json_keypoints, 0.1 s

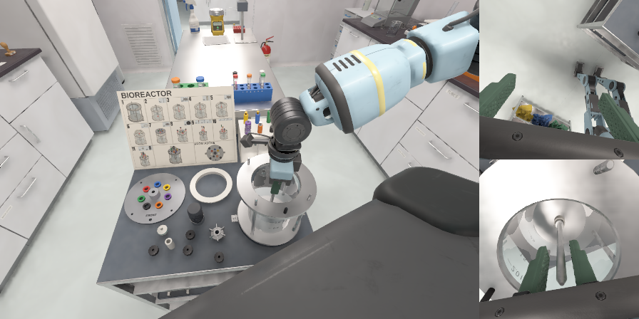R 387 -260 180, 0 0 -100, 83 -55 0, 28. L 308 410 386, 0 0 -100, 0 -100 0, 110. Base. Head -26 47. Camera 150 -35 618, 61 -30 -74, -44 -90 0
{"right": {"points": [387.5, -260.6, 299.6, 367.1, -246.8, 179.7, 407.3, -273.5, 179.5]}, "left": {"points": [308.1, 410.7, 506.0, 308.3, 345.5, 386.1, 308.1, 475.5, 385.9]}, "base": [0.0, 0.0, 0.000], "head": [-0.461, 0.826]}

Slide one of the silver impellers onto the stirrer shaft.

{"right": {"points": [387.6, -260.8, 307.6, 367.1, -246.8, 187.8, 407.3, -273.5, 187.5]}}
